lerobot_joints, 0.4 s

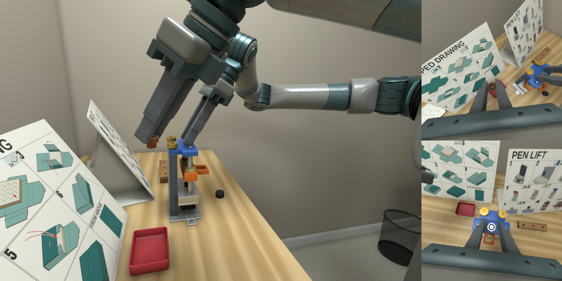R joints 82 42 -62 101 -117 97 53, 737 -276 211, 50 -3 -87, -5 -100 0, 38. L joints 96 1 -72 55 75 -76 -164, 832 -106 273, 44 -33 -84, -60 -80 0, 22. Torso joints 620. Base. Camera 836 242 358, -29 -92 -28, -96 29 4
{"right_j1.pos": 82.2, "right_j2.pos": 42.4, "right_j3.pos": -61.7, "right_j4.pos": 100.6, "right_j5.pos": -117.5, "right_j6.pos": 96.5, "right_j7.pos": 52.7, "right_grip.pos": 30, "left_j1.pos": 96.0, "left_j2.pos": 1.4, "left_j3.pos": -71.7, "left_j4.pos": 54.8, "left_j5.pos": 74.7, "left_j6.pos": -76.4, "left_j7.pos": -164.2, "left_grip.pos": 17, "t1.pos": 619.7, "forward.pos": 0.0, "left.pos": 0.0, "turn_left.pos": 0.0}

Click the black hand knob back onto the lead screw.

{"right_j1.pos": 84.1, "right_j2.pos": 44.4, "right_j3.pos": -60.0, "right_j4.pos": 107.3, "right_j5.pos": -114.5, "right_j6.pos": 101.0, "right_j7.pos": 56.4, "right_grip.pos": 32, "left_j1.pos": 96.0, "left_j2.pos": 1.3, "left_j3.pos": -71.7, "left_j4.pos": 54.8, "left_j5.pos": 74.7, "left_j6.pos": -76.4, "left_j7.pos": -164.1, "left_grip.pos": 0, "t1.pos": 619.6, "forward.pos": 0.0, "left.pos": 0.0, "turn_left.pos": 0.0}
